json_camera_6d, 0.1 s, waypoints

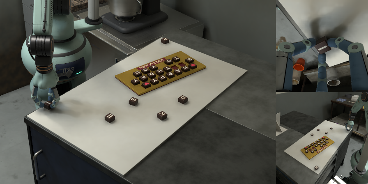R -344 41 1711, -3 82 57, -14 56 -81, 29, tips 0 -23 146, 19 11 146, -20 12 146. Base. Camera 1962, 3 -83 -56
{"arm": {"position": [-0.344, 0.041, 1.711], "rotation": [0.990, 0.104, -0.096, -0.139, 0.565, -0.813], "gripper": 0.029, "thumb": [0.000, -0.023, 0.146], "index": [0.019, 0.011, 0.146], "middle": [-0.020, 0.012, 0.146]}, "base": [0.000, 0.000, 0.000]}

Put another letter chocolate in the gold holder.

{"arm": {"position": [-0.331, 0.011, 1.699], "rotation": [0.988, 0.109, -0.109, -0.152, 0.566, -0.810], "gripper": 0.014, "thumb": [0.000, -0.018, 0.145], "index": [0.016, 0.009, 0.145], "middle": [-0.016, 0.009, 0.144]}, "base": [0.000, 0.001, 0.000]}
